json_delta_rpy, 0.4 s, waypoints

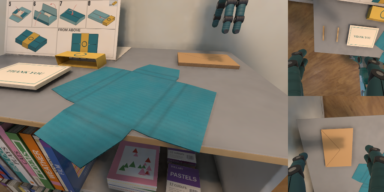R 636 -113 159, 0 -1 -100, -100 -1 0, 126, tips 0 -75 146, 12 74 147, -12 74 147. L 371 486 272, 1 -1 -100, 6 -100 1, 126, tips 0 75 145, 12 -74 147, -12 -74 147. Base. Head 11 32. Camera 174 17 191, 84 16 -52, 19 -98 0

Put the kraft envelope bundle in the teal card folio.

{"right": {"position": {"x": -0.3, "y": 0.2, "z": -0.3}, "rotation": {"roll": 0.0, "pitch": -0.2, "yaw": -0.2}, "index": {"index_x": 0.0, "index_y": -0.1, "index_z": 0.0}}, "left": {"position": {"x": -2.2, "y": -0.5, "z": -9.6}, "rotation": {"roll": -1.5, "pitch": -0.5, "yaw": 5.9}}, "base": {"forward": -0.2, "left": -0.1, "turn_left": 0.0}}
